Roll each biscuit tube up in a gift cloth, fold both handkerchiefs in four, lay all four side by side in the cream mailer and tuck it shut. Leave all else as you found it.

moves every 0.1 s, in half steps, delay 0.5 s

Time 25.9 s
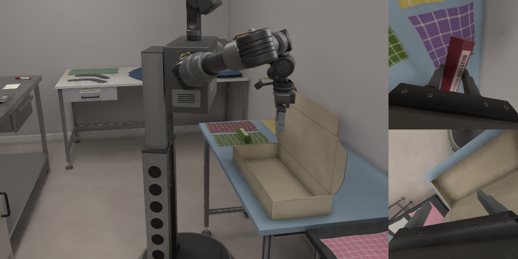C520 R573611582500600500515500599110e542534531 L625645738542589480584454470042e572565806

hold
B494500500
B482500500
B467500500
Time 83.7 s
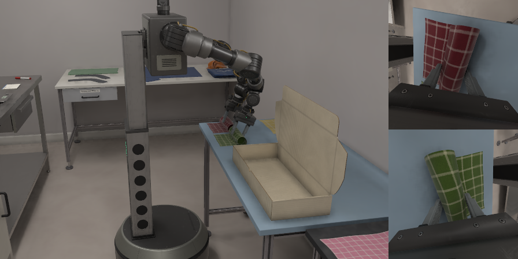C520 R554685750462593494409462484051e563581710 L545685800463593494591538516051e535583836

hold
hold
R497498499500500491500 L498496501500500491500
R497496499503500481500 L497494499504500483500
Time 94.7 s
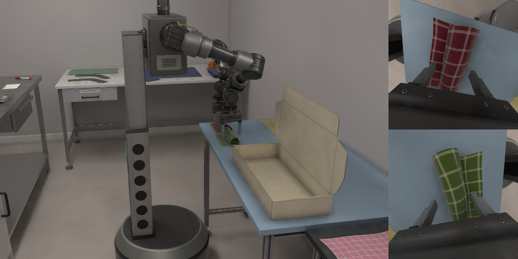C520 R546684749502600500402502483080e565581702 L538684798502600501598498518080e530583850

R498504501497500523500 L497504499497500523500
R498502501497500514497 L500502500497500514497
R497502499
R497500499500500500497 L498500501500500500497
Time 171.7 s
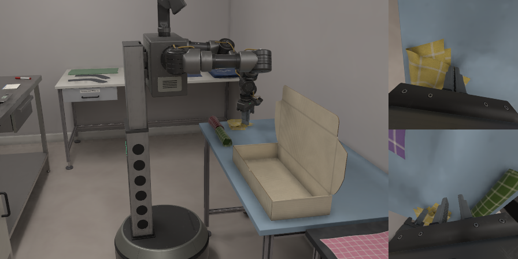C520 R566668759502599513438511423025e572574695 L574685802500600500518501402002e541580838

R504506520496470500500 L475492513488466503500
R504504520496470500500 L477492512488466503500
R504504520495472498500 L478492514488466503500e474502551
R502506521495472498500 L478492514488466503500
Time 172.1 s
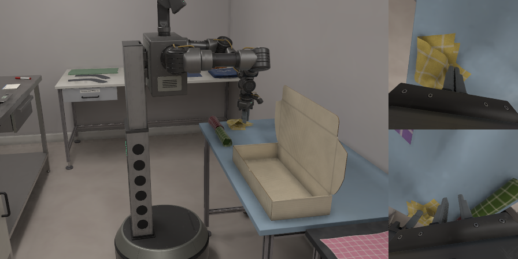C520 R567669763500600510455509411025e571573702 L570682804499600494535495407002e539578847

R504506520495472498500 L480492513488466503500
R503506518497470499500 L480492513488466503500
R504504520497470499500 L478492514488466503500
R504504520495472498500 L477492512486466502500
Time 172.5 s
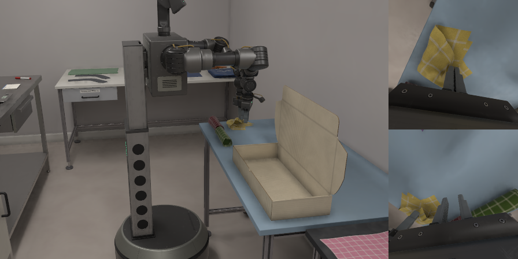C520 R568670767499600507474506404025e570572708 L565680807500599486557488419002e534579858

R502506525495474498500 L478492514486466502500
R500510530497476497500 L478492514488468503500
R497516543497482499500 L480492513488466503500
R494520553497488499500 L480492513488466503500
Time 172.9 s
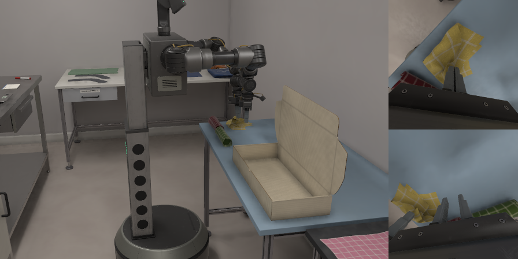C520 R569672771499600504495504400025e568572715 L561679810502597478575484435002e529581867

R489524561500494500500 L480492515488468503500
R488524562 L482492514490470502500e466502532
R490518548 L487494510492476501500
R496512530 L492496506494484501500
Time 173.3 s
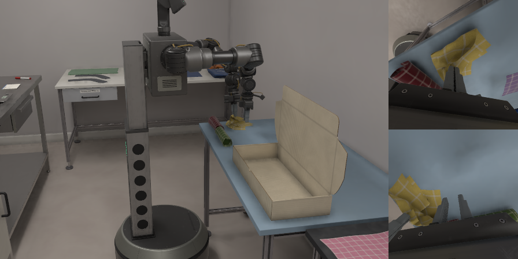C520 R569673777500600500513500401025e566572723 L557677813507595470588480456002e521583877

R499506513
R500502504 L499498498
hold
hold
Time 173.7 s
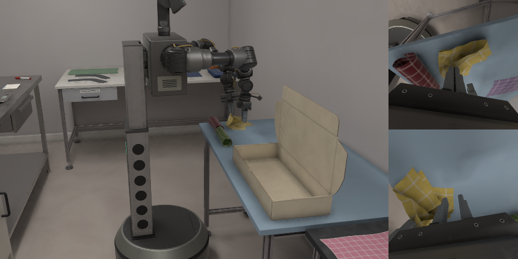C520 R567678790500600500516500401025e559577737 L553675816513593465596479480002e512585886

hold
hold
R500510500500506500500
R501522502500514500500
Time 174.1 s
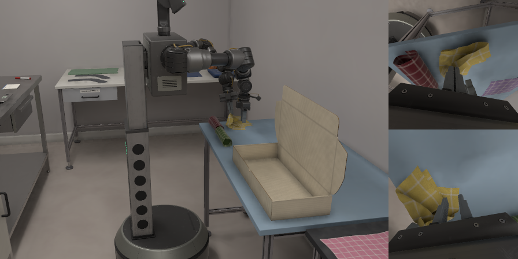C520 R567679792500600500516500401025e557578739 L552675816514592464596479483002e511585887

R500534504500522500500
R501536506500524500500
R500534504500520500500
R501528502500514500500
R501520502
R500516500
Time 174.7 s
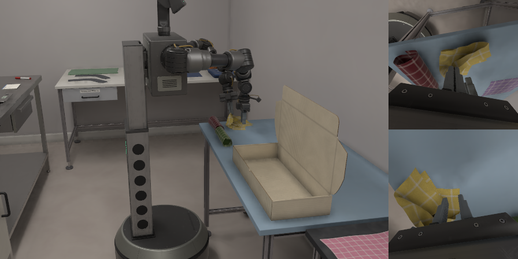C520 R567682792500600500510500401025e557580740 L552675816514592464596479483002e511585887

R500510500
R500508500
hold
hold
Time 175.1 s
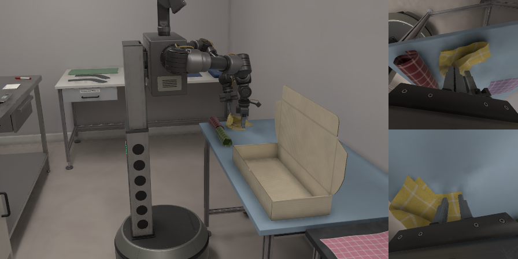C520 R567689793500600500497500400025e555587742 L552675816514592464596479483002e511585887

hold
hold
R500504500500500500497
hold
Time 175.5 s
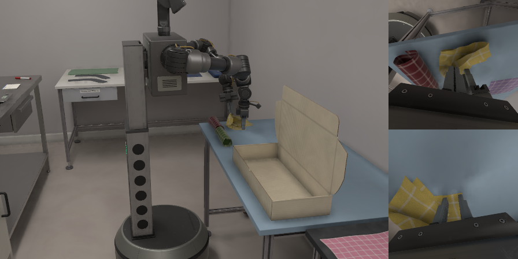C520 R568690793500600500497500400025e554589742 L552675816514592464596479483002e511585887

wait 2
R500504500500500500495
hold
R498504501500500500496
hold
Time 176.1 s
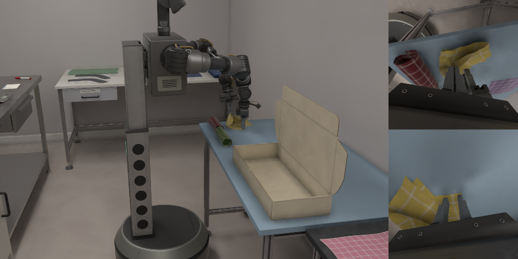C520 R568690793500600500497500400022e554589742 L552675816514592464596479483002e511585887

R498504501500500500496
hold
R498504501500500500497
hold
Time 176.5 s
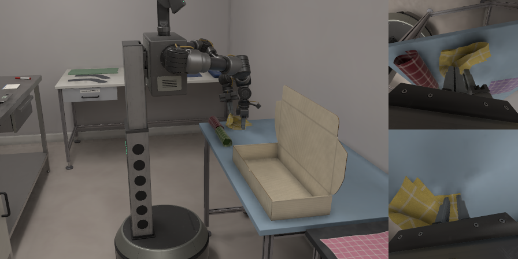C520 R568690793500600500497500400014e554589742 L552675816514592464596479483002e511585887

hold
hold
R498504501500500500495
hold
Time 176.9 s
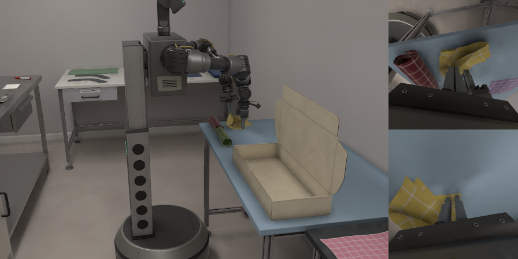C520 R568690793501600500497500400005e554589742 L552675816514592464596479483002e511585887

hold
hold
hold
hold
hold
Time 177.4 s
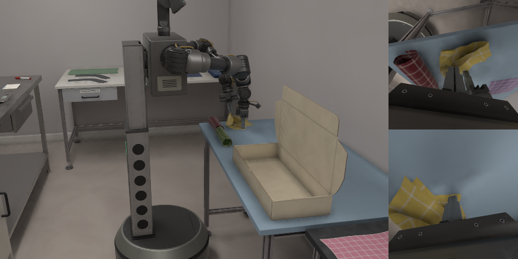C520 R567690793501600500497500400000e554589743 L552675816514592464596479483002e511585887

hold
R498500501
R500496500501500502510
R500492500501500502507
R500490500501500502514
R500492500499500503500
R500494500500500504518
R500496500501500506500
R502496499501500506529
R502498499500500504500
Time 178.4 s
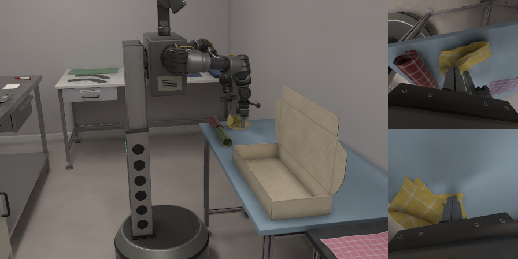C520 R567689794500600500497500400008e554588742 L552675816514592464596479483002e511585887

R500498500500500504500
hold
hold
hold
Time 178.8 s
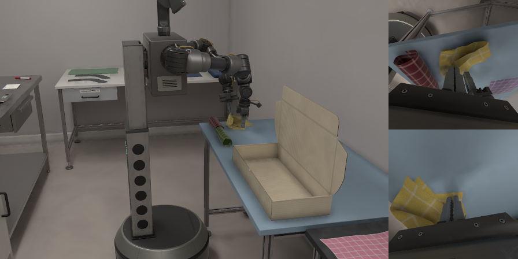C520 R567688794497600500497500400008e554587742 L552675816514592464596479483002e511585887

hold
hold
R500502500
hold
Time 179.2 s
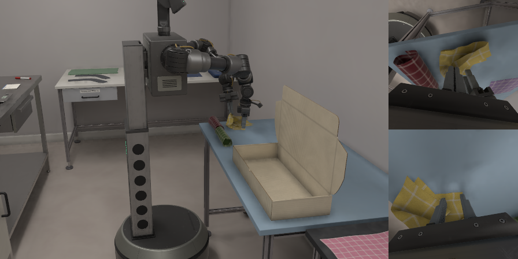C520 R568688793494600500497500400033e554588743 L552675816514592464596479483002e511585887

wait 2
R499502498
R497506499
R498508501
R498510501
R498510501
R497508499
hold
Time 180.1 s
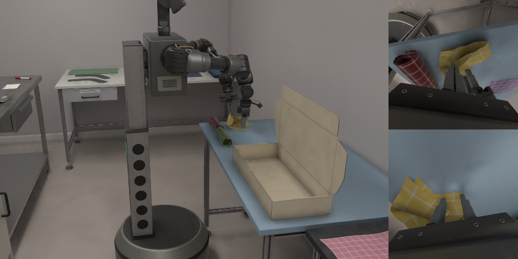C520 R568688793494600500497500400033e554588743 L552675816514592464596479483002e511585887

hold
R500504500500500500496
hold
hold
